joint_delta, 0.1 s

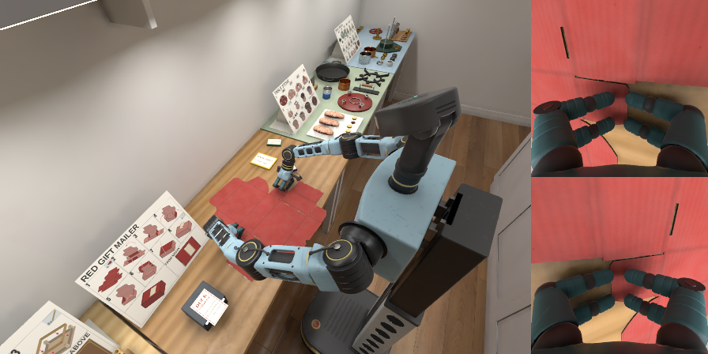R joints 58 22 -79 38 93 -61 -82, 567 -184 -4, 0 33 -94, 1 94 33, 11, tips 19 -14 109, 19 13 109, -19 13 109, -19 -14 109. L joints 58 21 -79 36 94 -61 -83, 569 180 -4, 0 -34 -94, 0 94 -34, 11, tips 19 14 109, 19 -13 109, -19 -13 109, -19 13 109. Torso joints 767. Base. Camera 22 534 1059, 46 -51 -73, -78 -62 -7

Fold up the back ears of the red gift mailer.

R515553469611500523563502t500499502i500500499m500500499r500499502 L516554468615497522568502t500502502i500500499m500500499r500501502 B500500500
